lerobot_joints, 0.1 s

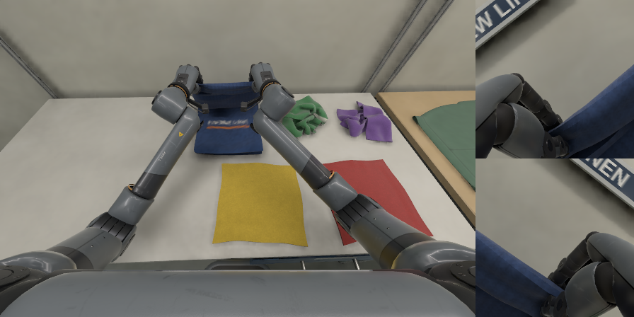R joints 31 20 -33 95 -19 -43 52, 719 -57 1028, 67 12 -73, 72 12 68, 4, tips 16 32 125, 24 54 126, 6 52 127, -13 47 121. L joints 22 20 -22 101 -13 -41 39, 712 141 1026, 68 -8 -73, -72 9 -69, 3, tips 17 -34 124, 24 -53 126, 6 -53 126, -13 -48 122. Torso joints 657. Base. Head 0 55. Camera 123 0 1401, 57 0 -82, 0 -100 0
{"right_j1.pos": 30.5, "right_j2.pos": 20.4, "right_j3.pos": -33.2, "right_j4.pos": 94.8, "right_j5.pos": -19.3, "right_j6.pos": -42.9, "right_j7.pos": 52.5, "right_grip.pos": 5, "right_thumb_x.pos": 16.2, "right_thumb_y.pos": 31.9, "right_thumb_z.pos": 124.6, "right_index_x.pos": 24.0, "right_index_y.pos": 53.5, "right_index_z.pos": 125.8, "right_middle_x.pos": 5.6, "right_middle_y.pos": 51.9, "right_middle_z.pos": 126.6, "right_ring_x.pos": -12.5, "right_ring_y.pos": 46.8, "right_ring_z.pos": 120.7, "left_j1.pos": 22.2, "left_j2.pos": 19.6, "left_j3.pos": -21.7, "left_j4.pos": 100.6, "left_j5.pos": -13.3, "left_j6.pos": -40.5, "left_j7.pos": 38.8, "left_grip.pos": 3, "left_thumb_x.pos": 16.6, "left_thumb_y.pos": -33.8, "left_thumb_z.pos": 124.4, "left_index_x.pos": 24.0, "left_index_y.pos": -52.9, "left_index_z.pos": 125.6, "left_middle_x.pos": 5.6, "left_middle_y.pos": -53.1, "left_middle_z.pos": 125.8, "left_ring_x.pos": -12.6, "left_ring_y.pos": -48.0, "left_ring_z.pos": 121.6, "t1.pos": 656.9, "forward.pos": 0.0, "left.pos": 0.0, "turn_left.pos": 0.0, "pan.pos": 0.0, "tilt.pos": 55.0}

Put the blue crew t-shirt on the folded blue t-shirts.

{"right_j1.pos": 26.8, "right_j2.pos": 20.7, "right_j3.pos": -33.9, "right_j4.pos": 97.3, "right_j5.pos": -23.0, "right_j6.pos": -42.1, "right_j7.pos": 54.4, "right_grip.pos": 0, "right_thumb_x.pos": 23.2, "right_thumb_y.pos": 78.7, "right_thumb_z.pos": 99.6, "right_index_x.pos": 22.0, "right_index_y.pos": 25.6, "right_index_z.pos": 111.6, "right_middle_x.pos": 5.6, "right_middle_y.pos": 34.9, "right_middle_z.pos": 117.2, "right_ring_x.pos": -11.8, "right_ring_y.pos": 41.7, "right_ring_z.pos": 118.1, "left_j1.pos": 18.1, "left_j2.pos": 18.6, "left_j3.pos": -21.9, "left_j4.pos": 102.9, "left_j5.pos": -16.8, "left_j6.pos": -38.7, "left_j7.pos": 39.5, "left_grip.pos": 0, "left_thumb_x.pos": 23.5, "left_thumb_y.pos": -78.7, "left_thumb_z.pos": 99.9, "left_index_x.pos": 21.8, "left_index_y.pos": -25.1, "left_index_z.pos": 111.0, "left_middle_x.pos": 5.6, "left_middle_y.pos": -38.9, "left_middle_z.pos": 117.6, "left_ring_x.pos": -11.9, "left_ring_y.pos": -41.5, "left_ring_z.pos": 118.4, "t1.pos": 656.9, "forward.pos": -0.2, "left.pos": 0.0, "turn_left.pos": 0.0, "pan.pos": 0.0, "tilt.pos": 54.9}
